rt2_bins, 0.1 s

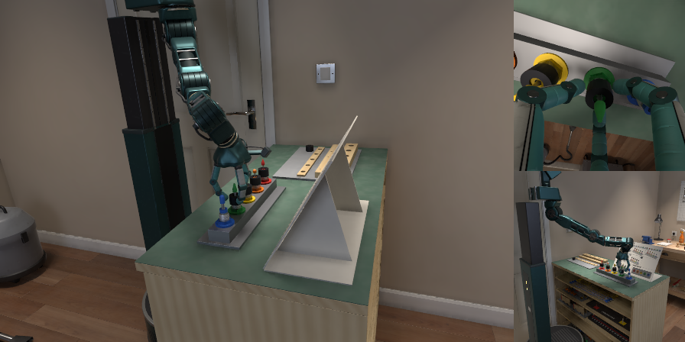R 455 -362 950, 0 0 -100, -17 -98 0, 40, tips 0 -29 152, 24 14 152, -24 14 152. Base. Camera 905 -1141 1332, -41 85 -33, 91 42 -7

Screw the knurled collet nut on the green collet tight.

0 128 128 128 128 128 128 199 128 128 128 128 128 128 128 127 128 128 128 128
